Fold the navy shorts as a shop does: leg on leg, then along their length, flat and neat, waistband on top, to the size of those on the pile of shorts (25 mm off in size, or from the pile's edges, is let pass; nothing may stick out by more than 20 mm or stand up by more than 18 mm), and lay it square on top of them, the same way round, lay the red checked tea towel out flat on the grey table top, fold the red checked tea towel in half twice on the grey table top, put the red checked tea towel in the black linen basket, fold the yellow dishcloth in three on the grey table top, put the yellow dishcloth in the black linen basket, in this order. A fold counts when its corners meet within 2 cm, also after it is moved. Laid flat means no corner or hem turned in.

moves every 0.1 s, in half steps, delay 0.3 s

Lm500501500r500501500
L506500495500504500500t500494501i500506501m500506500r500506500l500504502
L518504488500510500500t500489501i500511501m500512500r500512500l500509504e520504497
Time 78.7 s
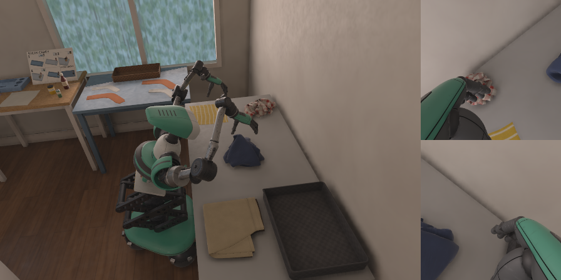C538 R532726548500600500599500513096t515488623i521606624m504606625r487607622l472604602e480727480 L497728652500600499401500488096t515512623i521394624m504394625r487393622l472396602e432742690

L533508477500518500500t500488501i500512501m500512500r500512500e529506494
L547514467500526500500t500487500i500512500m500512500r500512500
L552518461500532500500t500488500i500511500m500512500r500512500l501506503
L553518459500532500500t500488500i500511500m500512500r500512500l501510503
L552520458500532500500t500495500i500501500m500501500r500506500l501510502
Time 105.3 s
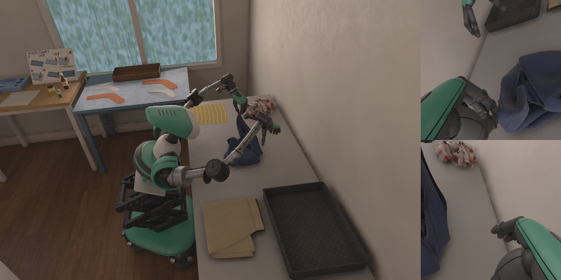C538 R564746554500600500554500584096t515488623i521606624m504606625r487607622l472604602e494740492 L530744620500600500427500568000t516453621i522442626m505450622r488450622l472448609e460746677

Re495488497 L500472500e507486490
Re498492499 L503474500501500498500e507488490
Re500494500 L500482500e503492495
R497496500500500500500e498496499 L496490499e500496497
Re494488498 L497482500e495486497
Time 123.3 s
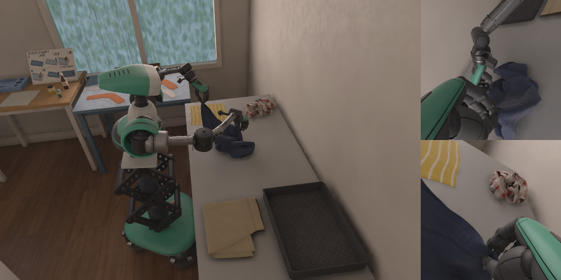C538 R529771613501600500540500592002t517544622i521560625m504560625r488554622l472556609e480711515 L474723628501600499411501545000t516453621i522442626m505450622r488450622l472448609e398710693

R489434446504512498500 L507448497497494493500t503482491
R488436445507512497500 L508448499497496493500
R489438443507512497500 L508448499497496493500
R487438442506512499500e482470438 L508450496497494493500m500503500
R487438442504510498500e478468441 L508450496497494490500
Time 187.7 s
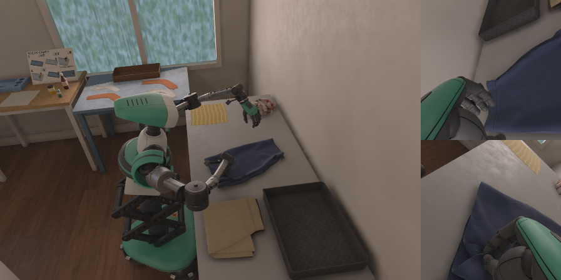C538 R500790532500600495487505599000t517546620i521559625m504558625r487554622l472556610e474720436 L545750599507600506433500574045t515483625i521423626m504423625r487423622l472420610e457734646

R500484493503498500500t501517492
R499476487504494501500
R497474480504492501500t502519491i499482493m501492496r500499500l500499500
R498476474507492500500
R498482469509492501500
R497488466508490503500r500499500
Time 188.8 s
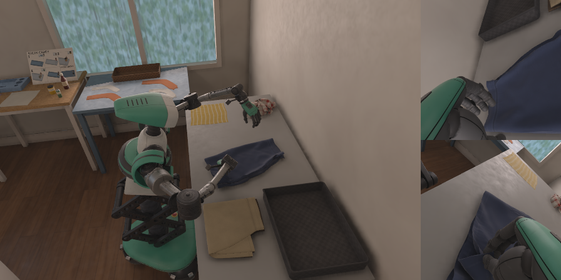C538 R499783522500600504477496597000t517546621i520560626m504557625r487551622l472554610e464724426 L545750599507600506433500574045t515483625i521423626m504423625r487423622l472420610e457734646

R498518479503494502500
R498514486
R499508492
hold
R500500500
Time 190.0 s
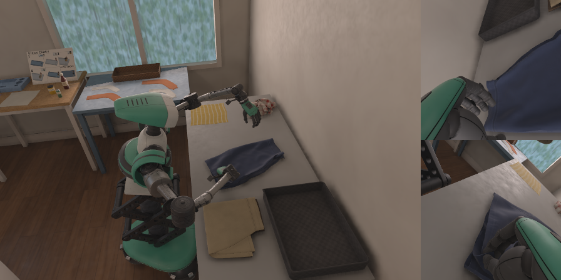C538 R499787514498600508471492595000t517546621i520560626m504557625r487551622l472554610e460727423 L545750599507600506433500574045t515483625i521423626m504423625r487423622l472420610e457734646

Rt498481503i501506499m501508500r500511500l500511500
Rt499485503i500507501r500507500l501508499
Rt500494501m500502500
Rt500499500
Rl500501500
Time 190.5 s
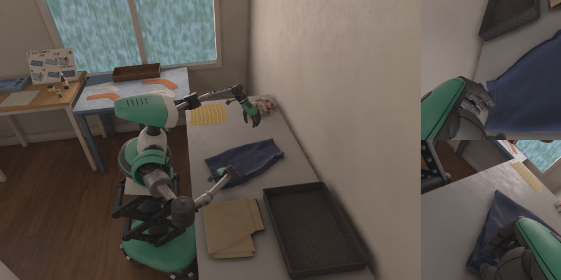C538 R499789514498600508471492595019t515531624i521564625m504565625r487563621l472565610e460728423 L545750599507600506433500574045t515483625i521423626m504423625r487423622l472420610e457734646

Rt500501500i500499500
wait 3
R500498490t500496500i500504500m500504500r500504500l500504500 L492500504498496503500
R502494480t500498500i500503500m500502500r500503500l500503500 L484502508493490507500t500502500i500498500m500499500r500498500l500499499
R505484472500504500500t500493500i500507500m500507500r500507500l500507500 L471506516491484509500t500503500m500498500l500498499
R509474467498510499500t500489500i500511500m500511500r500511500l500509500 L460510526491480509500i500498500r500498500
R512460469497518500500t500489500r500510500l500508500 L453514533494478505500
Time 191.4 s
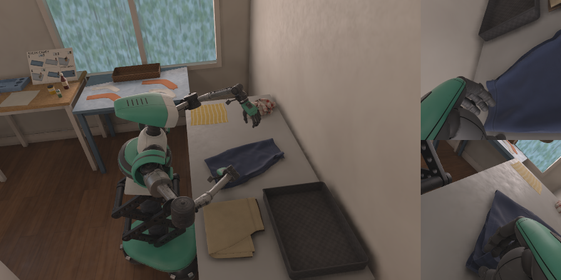C538 R499788513498600508471492595024t515528624i521566626m504566625r487567621l472568609e460728423 L545750599506600505432500573045t515483625i521423626m504423625r487423622l472420610e457734646

R516450474496522499500l500506500 L449512535499480502500
R519448484496526499500m500502500l500504500 L453512528500484500500
R523452492496530499500 L458510522500488500500
R525456496496532502500 L464512516499490502500
R527458497497532500500 L468510514499492502500
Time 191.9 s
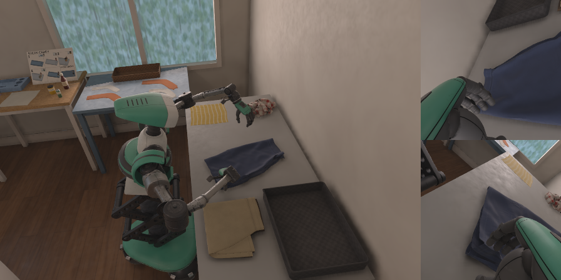C538 R502780506499600507482493598049t515515625i521578626m504578625r487579622l472580609e453727419 L534753606500600500420500560049t514486625i521421626m504421625r487421622l472419609e446737655

R528462498497530500500e500484500 L469510512499494502500
R530462499497530500500e503482502 L470508511500494500500
R533464501497532500500e507484505 L474508509500494500500
R535468503497532500500e509486509 L478510507500494500500
R539470503496532499500e513482509 L482508505500494500500
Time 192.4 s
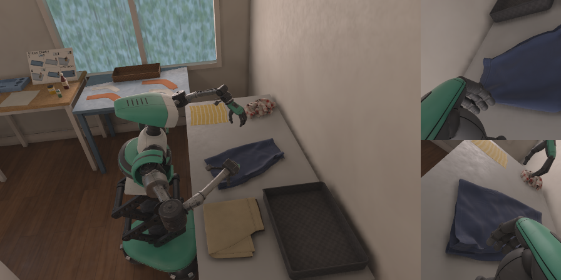C538 R509769504500600504510496599050t515514625i521579626m504579625r487580622l472582609e451725418 L525756610500600500415500553050t514486625i521421626m504421625r487420622l472419609e435737661

R539474503496530499500 L485506504500494500500
R532478503498524499500 L490502503500496500500
R523486502498518499500 L494502501
R513494502500510500500 L498502499499498502500
R504498501
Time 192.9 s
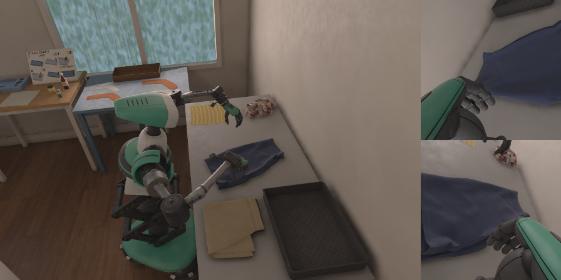C538 R520760505500600501541500591050t515514625i521579626m504579625r487580622l472582609e455719421 L519758612501600500412501548050t514486625i521421626m504421625r487420622l472419609e428737663

L500500500
hold
hold
hold
R500498503
R499496509504498498500
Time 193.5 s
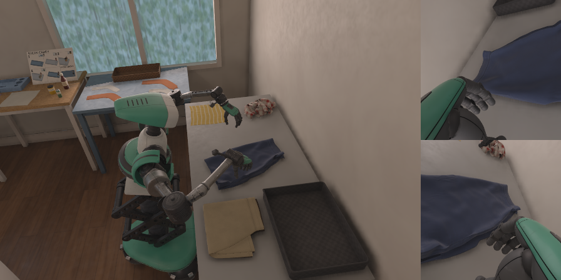C538 R522759505500600501546500589050t515514625i521579626m504579625r487580622l472582609e456719422 L518759612500600499412500547050t514486625i521421626m504421625r487420622l472419609e428737663

R499490522511492495500
R496484537516488494500
R498474552524484490500
R497464567532482486500e510500507
R496452575539480483500e511498508
R496440583544480480500e513498509
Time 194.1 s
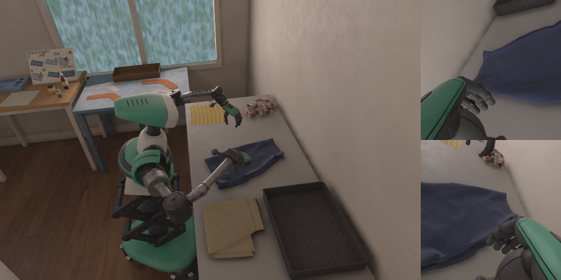C538 R522757510502600507542492591050t515514625i521579626m504579625r487580622l472582609e457719422 L518759612500600499412500547050t514486625i521421626m504421625r487420622l472419609e428737663

R497430584548482477500e516502509
R501424579551488480500e519506508
R505420572551494480500e519506511
R512420562550502481500e521506512
R521420554547510482500e521504515
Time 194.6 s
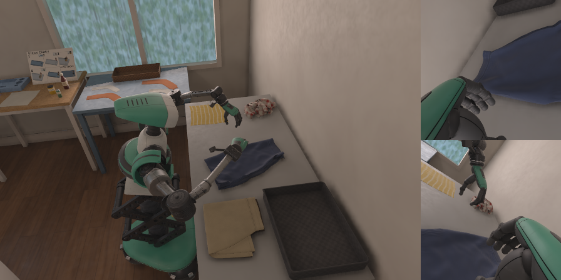C538 R521742532513589543522455587050t515514625i521579626m504579625r487580622l472582609e460719424 L518759612500600499412500547050t514486625i521421626m504421625r487420622l472419609e428737663

R530430541542520486500e521508515
R540440530536528491500e523512516
R548464519527534497500
R554484511517538504500e522510518
R557506503505540511500e523514519
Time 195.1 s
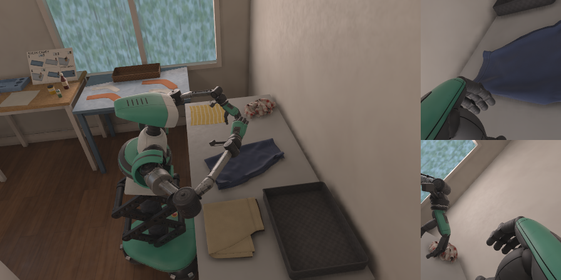C538 R526721548529561574515421559050t515514625i521579626m504579625r487580622l472582609e465719428 L519758612500600499412500547050t514486625i521421626m504421625r487420622l472419609e428737663

R555530495493540517500e523518519
R549554486483540525500e522520518
R539574479474536533500e518516515
R527586472468532539500e519516518
R513590465463526542500e517516517
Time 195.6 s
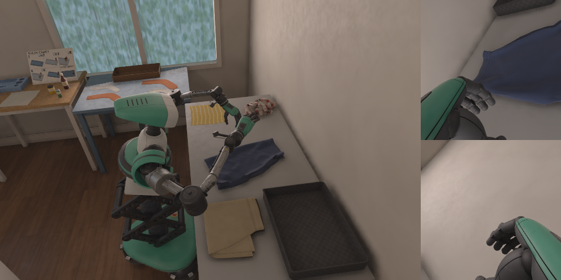C538 R541719550550556565537418543050t515514625i521579626m504579625r487580622l472582609e471723433 L518759612500600499412500547050t514486625i521421626m504421625r487420622l472419609e428737663

R498588462462520544500e516514516
R488578462464514543500e512512514
R479566463467510540500e511510512
R474556464472506536500e509510511
R471546468475502532500e507510507
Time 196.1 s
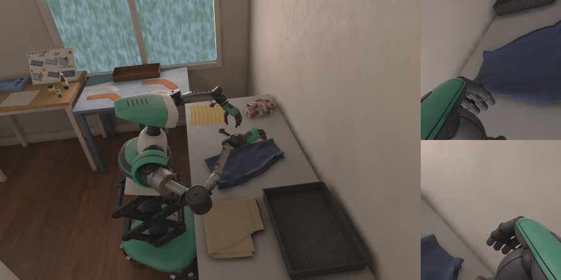C538 R547743541538587531573451548050t515514625i521579626m504579625r487580622l472582609e476727437 L518759612500600499412500547050t514486625i521421626m504421625r487420622l472419609e428737663

R472534473480500528500e507508507
R478524479484500523500e505502506
R483516486488500516500e504502505
R487508491493498510500e502502504
R493504495497498505500e502504501
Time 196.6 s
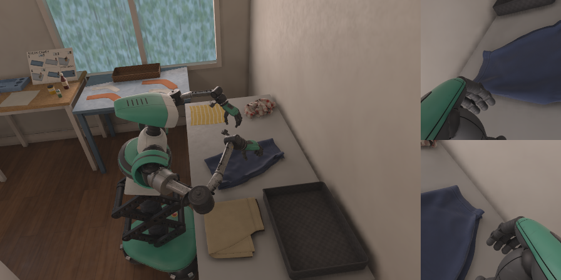C538 R539757531509599506584489553050t515514625i521579626m504579625r487580622l472582609e478730440 L518759612500600499412500547050t514486625i521421626m504421625r487420622l472419609e428737663

hold
hold
hold
R499502504500502500500i500501500 L500500490501494498500
R500508507t500494500i500506500m500506500r500506500l500506500 L500504476501488498500t501506500i500494500m500494500r500494500l501496501
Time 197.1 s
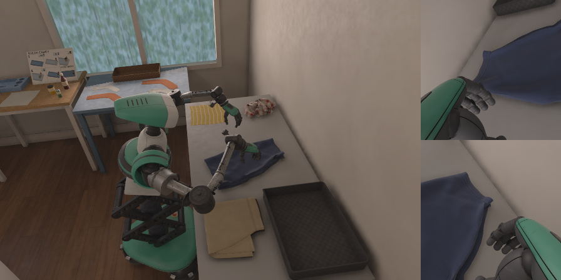C538 R536760528500600500584500554050t515514625i521579626m504579625r487580622l472582609e478731440 L518759612500600499412500547050t514486625i521421626m504421625r487420622l472419609e428737663

R501514508t500489500i500512500m500512500r500512500l501507500 L502510462500482500500t501511500i500488500m500489500r500488500l500489499
R502520511500502500500t500486500i500514500m500514500r500514500l501509499 L502516455502476501500t500514500i500486500m500486500r500486500l500487498
R504524512 L501520450502472501500e527500490
R504526512500502500500l500505498 L500524451500470500500
R502528511l499504499 L501526454501468498500
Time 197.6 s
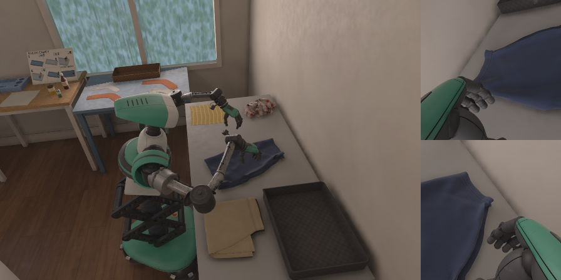C538 R536762530500600500585500553061t515509625i521585626m504585625r487585622l472588609e479731441 L519760608500600500408501539060t515491625i521415626m503415626r487415622l472413609e430738663

R501530513500504500500 L501530457501468498500
R501532513 L503532461500470500500
R499536512 L504536463500472500500
R499538509 L503540468500478500500
R498538506 L502544472500484500500
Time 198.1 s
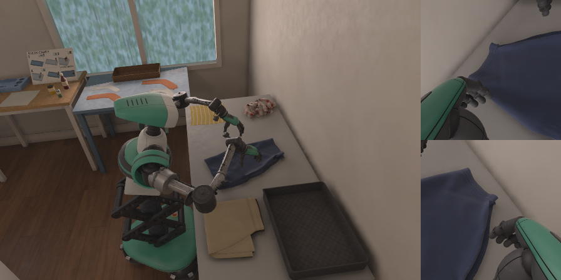C538 R536769533500600500586500551081t515499625i521594626m504594625r487595622l472595607e481734444 L519766595500600501401500512080t515501625i521406626m503406625r487405622l472404607e439739659

R498538506 L501548478500486500500
R498538506 L500548483501488498500
R499532504 L499540487500490500500
R499522504 L501528491500494500500
R499510502 L501514496
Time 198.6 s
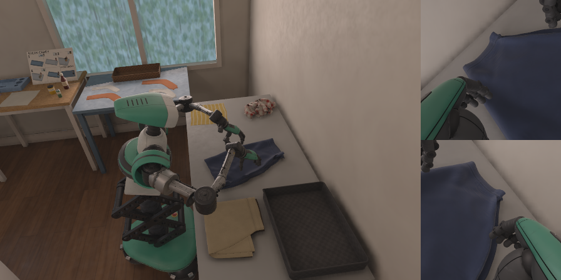C538 R536780536500600500586500551081t515499625i521594626m504594625r487595622l472594607e481739445 L521779587500600500400500492080t515501625i521406626m503406625r487405622l472404607e447746653

hold
hold
hold
R500508500 L499506502500498500500
R503516500e500500500 L499514502
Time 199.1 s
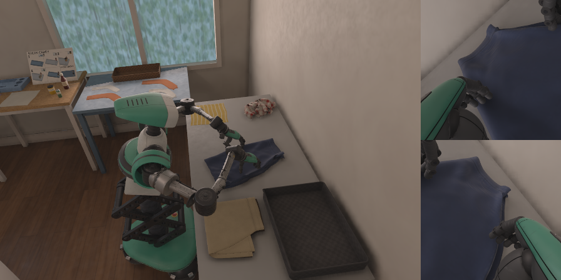C538 R536784536500600500586500551081t515499625i521594626m504594625r487595622l472594607e481740445 L521784585500600500401500488080t515501625i521406626m503406625r487405622l472404607e447747652

R503520500 L500518500
R500518500 L500516500
R500512500 L498510499
R500504500 Lt500497500i500501500m501501500r500504500l500502501
Lt501492501i500504501m501503500r500505500l500504502
Lt501486501i500507501m500504500
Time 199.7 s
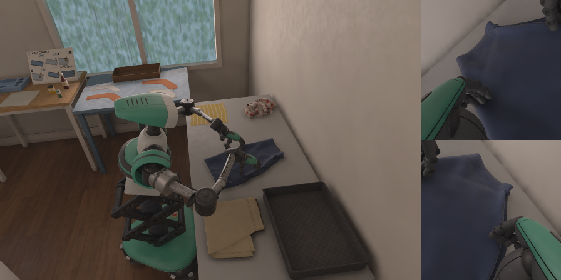C538 R536789536500600500586500551081t515499625i521594626m504594625r487595622l472594607e481741445 L521788585500600500401500487080t515501625i521406626m503406625r487405622l472404607e447749652

Rt500499500i500501500m500501500r500501500l500502499 Lt500490500i500505500r500503500l501503501
R500502500 L500502500t500497500i500501500m500501500r500501500l500501500
R500504500 L500506500t500507500i500496500m500498500r500497500l500497499
R500506500 L500508500t500512499i500493499m500496500r500494500l500495498
R498508499 L500506500t500511499m500496500r500494500l500495498
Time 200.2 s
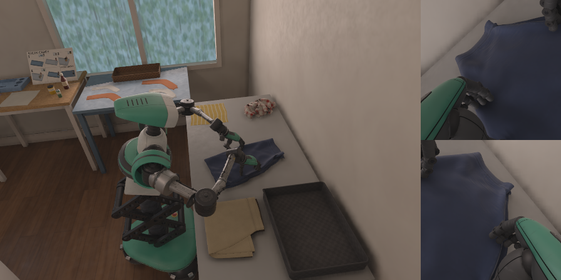C538 R536789536500600500586500551082t515498625i521595626m504595625r487595622l473594607e481741445 L521788585500600500401500487063t515489625i521412626m504409625r487411622l472409609e447749652

R498508499 L498506499
R500506500 L498506499t500505499
R500506500 L500508500
R499508502 L500508500
R500508500 L499508502m500499500
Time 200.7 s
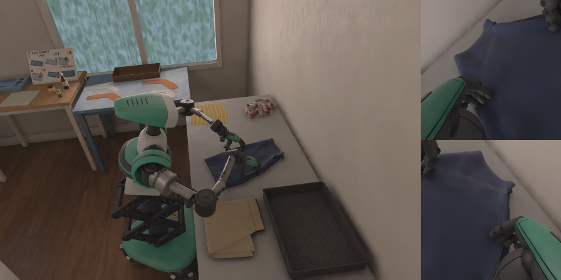C538 R536791536500600500586500551083t514498624i521595626m504595625r487595622l473594608e481742445 L521790585500600501401500487080t515501625i521405625m504405625r487405622l472405607e447750652

R500508500500502500500
R500508500 Li500499500
R500508500 L500508500m500498500
R500508500t501501500m500501500 L500508500499500502500
R501508498500500500500m500498500r500498500l499501500 Lt500498500i500501500m500501500r500501500l500501500
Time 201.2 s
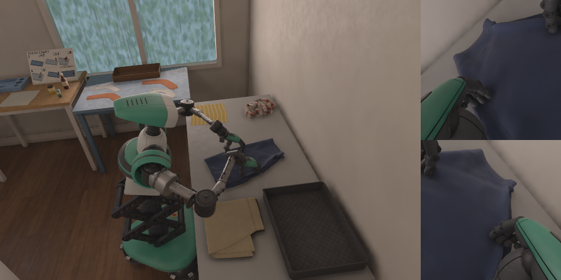C538 R536792536500600500587500550083t514498624i521595626m504595625r487595622l473594608e481743445 L521791585501600501401501487082t515503624i521405625m504405625r487404622l472405607e446750652

Rt501502500m500499500r500496500l500499500 Lt500493501i500503501m500502501r500507500l500504502
Rt501515501i500494500m500495500r500495500l500498501 Lt500485501i500507501m500504501
R500508500t502528500i500487501m500492500 L500508500t501480501i500511501m500506501l500502501
Rt502533499i500484501m500490500r500497500l500498501 Lt501482500m500506500r500502500
Rt502528497i499486500m500491500r500495500l500496501 Lt501481498i500514500m500509500r500504500l500503501
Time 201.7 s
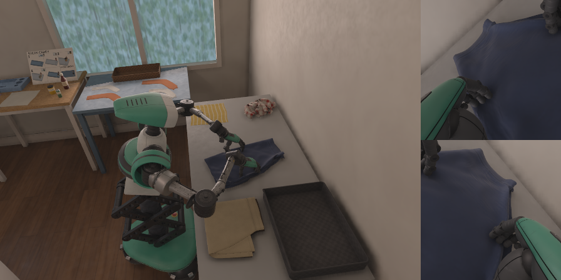C538 R536793536501600500587499550082t514498624i521595626m504594625r487593622l473593608e481743445 L521791585501600500401501487078t515499625i521406626m504406625r487408622l473408608e446750652

Ri500490498m500491499r500493500l499495501 L499510502t500489497i500512499m500509499r500507500l500506500
Rt500503499i500495499m500495500r500495500l499497500 Lt500495499i500512499m500509500r500510500l500510500
Rt499487501i500502499m500501500r500499500l500499500 Lt500501500m500508500r500510500l500510499
Rt499477502i500508500m500506501r500503500l501503500 Lt500503500m500506500r500509500l500508500
Rt499477502i500509500m500506501 Li499506500m500505500r500507500l500505500
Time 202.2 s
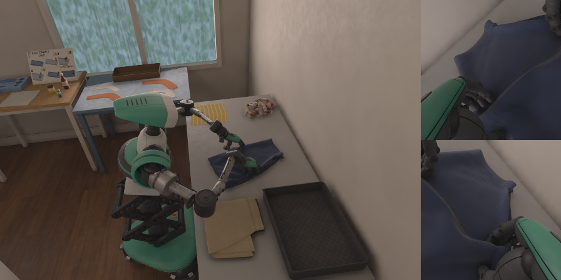C538 R536793536501600501587499550034t516531623i521578626m504581624r487585622l472587609e481743445 L521791585502600500401502487043t516475623i521417626m504416625r487416622l473415610e446750652

Rt500479501i500508500m500505501 Lt499503500l500504500
Rt500484499m500503500r500501500 Lt499503501i500503500
Rt500488499i500503500 Lr500501500
R501508498t500496499i499500500m500499500r500498500l500499500 Lr500501500
Rt500504500i500499500m500499500r500495500l500495500 L497508500t500502500i500501500m500500501r500499500l500498500
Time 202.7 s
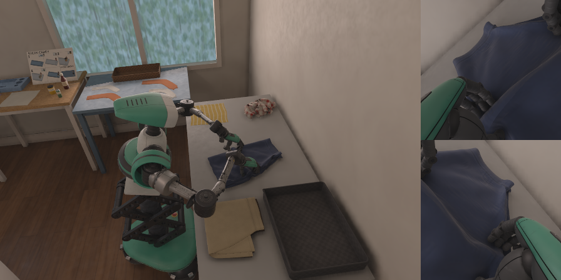C538 R536792536501600500587499550062t515510625i521587625m504587625r487587622l473590609e481743445 L521791585502600500401502487041t516478623i521422625m504423625r487428622l473425609e446750652

R501508498t501518500i500492500m500496500 Lt500506500i500497500m500496500r500492500l500495500
Rt502530498i500486499m500493499 Lt500509500i500495500m500494500r500488500l500488500
Rt502533496i499483499m500490499r500497500l500497500 Lt500508500i500494500m500493500r500489500
R501510498t502523496i500486498m500490499r500493500l500493500 Lm500494501l500493500
Rt500507499i500491499m500491500r500489500l500489500 Li499496500m500495501l500497500
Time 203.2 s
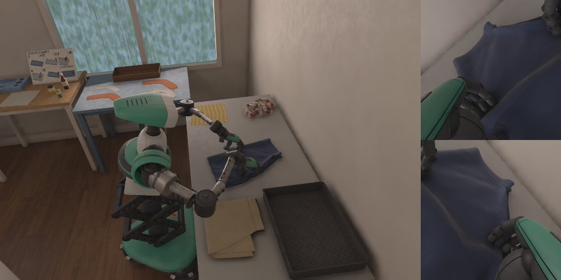C538 R536793536500600500587499550061t515509624i521584625m504585625r487583622l473585609e481743445 L521791585501600500401501487048t515484624i521420625m504421625r487424622l473423609e446750652

Rt499497502m500493501r500489500l500489500 Lt500501500i499497500
Rt499494502i500498500r500492500l500492500 L500508503i499497500
R500510497t499494502i500499501m499496501r500494500l500494500 Lm500497501
Ri500499501r500496500 Lt500498500i500501500m500500501r500502500l500502500
Rt499494501i500501501m499499500r501500500l500501500 Lt500493500i500503500m500501500r500506500l500506500
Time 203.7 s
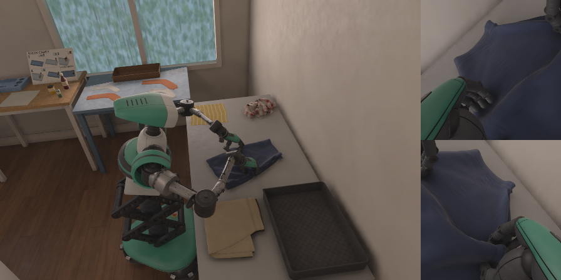C538 R536793536501600501587499550024t516533622i521570624m505573624r487572622l473574609e481744445 L520791585501600500401501487059t515490624i521416625m504416625r487415622l472413609e446750652

Rt499488501i500507500m500505500r500508500l500508501 Lt501484499i500508500m500504500
Rt499484501i500512500m500509500r500514500l500515500 L500510503t502476496i499513499m500507499l500504500
Rt500484501i500513500m500510500r500511500 Lt501483497r500504500l500503500
Rt500486501i500510500m500508500r500508500l500508499 Lt500493499m500506500r500506500l500506500
R501510498t500488501i500507501m500505501r500503500 Lt499502501i500506500m500505501r500507500l500507500
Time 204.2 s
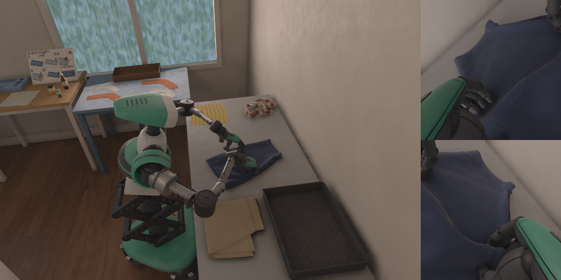C538 R536793537501600501587499550029t515527623i521570625m504573625r488569622l473571610e481743445 L521791585501600500401501487052t515484624i521416625m504417625r487420622l472418609e446750652

Rt500490501i500505501l500501500 Lt499505502m500503501r500506500l500506500
Rt500497501i500501501m499501501r500498500l500498500
R500510497t500504500r500497500l500496500 Lt500504501i500502500r500501500l500501500
Rt501515498i500494499m500497499 Lt500507500i500499500m500498500r500495500l500495500
Rt502526496i500488499m500494499 Lt500510500i500497500m500496500r500492500l500492500
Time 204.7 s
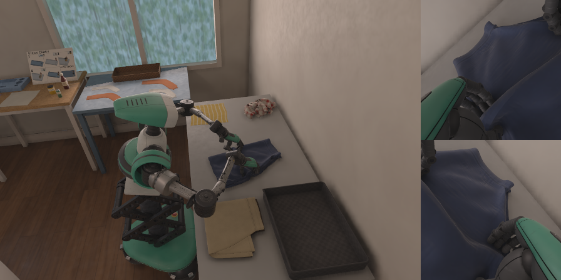C538 R536793536500600500587499550059t515510624i521584626m504584625r487582622l472584609e481743445 L521791585502600500401502487032t515473623i521425625m504425625r487429622l472427609e446750652

R501508498t503531493i500484498m500491499r500499500 Lt500510500i500496500r500492500l500492500
Rt502521495i500487498m500492499r500496500l500496500 Lm500496501
R502508497t500506499m500493500r500492500l500493500 Li499497501m500496501
Rt499495503i500497500r500491500l500492500 Li499497501
R500508497t499492504i500499501r500493500l500493500
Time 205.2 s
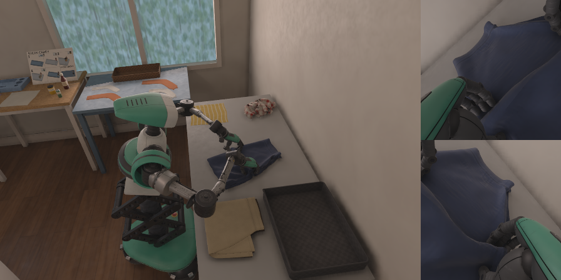C538 R536793536501600500587499550029t516533621i521575625m504578624r487579622l472580609e481743445 L521791585501600500401501487044t515483624i521423625m504423624r487422622l472420609e446750652

R500510497t499493503i500500501r500495500 Lm500497501
Rt499494502l500496500 Li500497500
Rm500498500r500497499
R501512498t499495501 Lt500498500i500500501m500500501r500502500l500501500
Rt499493501i500501500m500499500r500500499l500501500 Lt500496500i500502500r500506500l500506500
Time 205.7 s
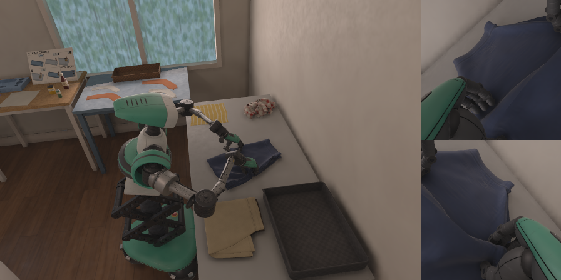C538 R536793536501600501587499550021t516535622i521569625m504572624r487569622l472570609e481744445 L520791585501600500401501487049t515486624i521422625m504421625r487420622l472418609e446750652

Rt499489502i500504501m500502501r500505500l500506500 Lt501484498i500508499m500503499
Rt499485502i500507501m500505501r500509500l500510500 L502510501t502474495i499514498m500507499r500505500l500505500
R500510497t500486502r500509500l500509500 Lt501477495i499514498m500507499r500503500l500503500
Rt500486501i500507500m499504500 Lt500489498i499510499m500506500r500504500l500504500
Rt500488501 Lt499501501m500504500r500506500l500506500
Rt500490500i499504499m499502500 Lt499506502i500504500r500506500l500506500
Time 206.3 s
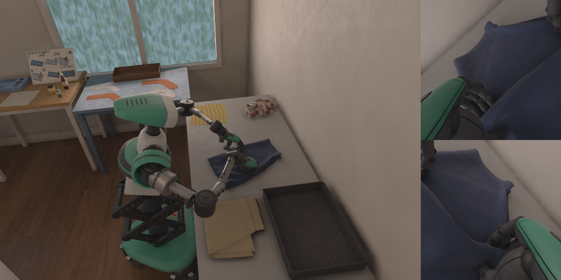C538 R536793537501600501587499550029t515528623i521571625m505573625r487571621l472574609e481744445 L521791585501600500401501487032t516472622i521426625m504424624r487426622l472424609e446750652

R500510497t500496500i499500500m500500501r500499500l500498500 Lt499505502m500502501r500505500
Rt501504500i500499500r500495500l500495500 Lt499505502i500502500m500500501r500501500l500501500
Rt501515498i500493499m500497499 Lt500508502i500498501m500498501r500496500l500496500
Rt502525494i500488498m500494498 Lt500510501i500496500m500496500r500493500l500493500
Rt503528492i500486497m500493498r500498500 Lt500509501i500495501m500496501r500493500l501493500
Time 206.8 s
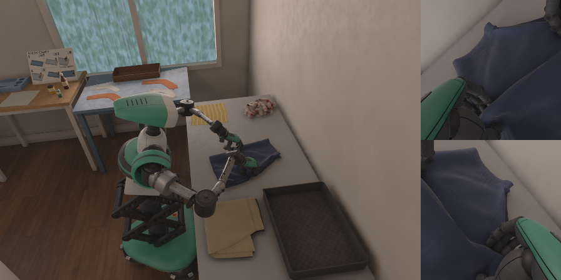C538 R536793536500600500587499550045t515517624i521577625m504577625r487577621l472578609e481743445 L521791585501600500401501487021t516467622i521431625m504430624r487434622l472432609e446750652

Rt502516496i500491499r500497500l500497500 Lt499507500i500495500
Rt500502501i500496500m500497501r500496500l500495500 Lt499505500m500497501l500498500
R502508497t499494503i500498501r500495500 Li500495501m500497501
R502510497t499493503i500499501r500495500l500496500 Lt500501500m500497501
Rt499493503l500497500 Lt500499500m500497501
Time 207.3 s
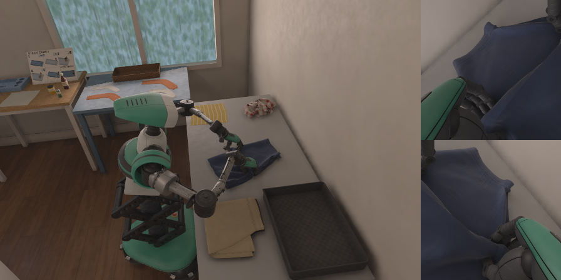C538 R536793536501600500587499550012t517542619i521566624m504570623r487571621l472573609e481744445 L521791585501600500401501487035t515479624i521429625m504428625r487426622l473425610e446750652

Rr500497500l501497500 Lt500498501i500499501m500500501r500502500
Rt499495501i500501500r500499500l501499500 Lt500496500i500501500r500506500l500506500
Rt499491502i500503501m500500501r500503500l500503500 Lt501485497i500508498m500504499r500506500l500507500
Rt499488502i500505501m500501501r500506500l500506500 Lt502474493i500514497m500507498r500506500l500507500
Rt499488502l500506500 Lt502479494
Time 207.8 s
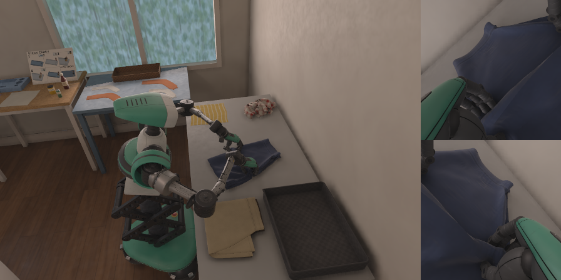C538 R536793536501600501586499550017t516536622i521565625m504569624r487565621l472567609e481744445 L520791585501600500401501487039t515481624i521427625m504427625r487426622l472424610e446750652

Rt500489501i500505500m499502500 Lt501490498i499508499m500504500r500503500l500503500
Rt500490501i500505500 L499510502t500501501i499504500r500504500l500504500
R500510497t500491501i500505500 Lt499505502i500503500r500504500
Rt500496502i500501501m500500501r500498500l500499500 Lt499505502m500501501l501503500
Rt500501500r500496500l500495500 Lt499504502i500501500r500501500l500501500
